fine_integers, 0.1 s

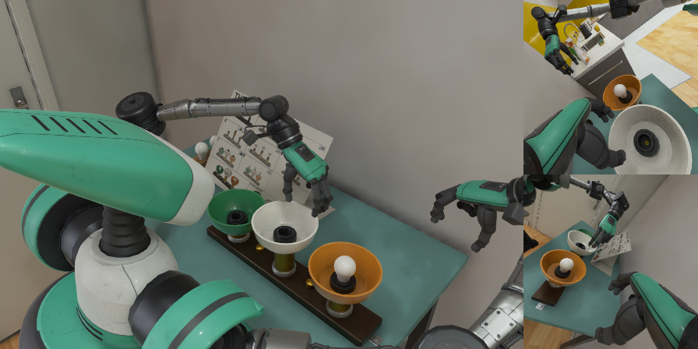R 540 -331 274, 2 14 -99, 18 97 14, 70, tips 15 5 124, 23 90 125, 6 89 125, -10 40 66, -21 39 60. L 455 -28 219, -5 0 -100, -9 100 0, 60, tips 15 -9 125, 24 -85 126, 6 -84 125, -10 -40 66, -21 -39 59. Base. Camera -137 -504 823, 57 59 -57, 71 -70 -1
53971,-33093,27418,2814,31144,2276,6986,1475,466,12424,2348,8969,12489,604,8934,12514,-963,3994,6596,-2105,3884,5966,45516,-2774,21890,1422,-30874,10,6039,1547,-892,12458,2379,-8453,12555,588,-8408,12531,-983,-4015,6615,-2103,-3924,5935,0,0,0

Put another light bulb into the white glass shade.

53982,-33084,27405,2814,31143,2259,6976,1490,471,12427,2346,8973,12486,606,8919,12513,-968,3999,6594,-2082,3877,5972,46942,3037,21954,5261,-30187,214,6077,1543,-920,12458,2404,-8398,12556,592,-8425,12534,-990,-4015,6565,-2074,-3928,5941,-5,2,2
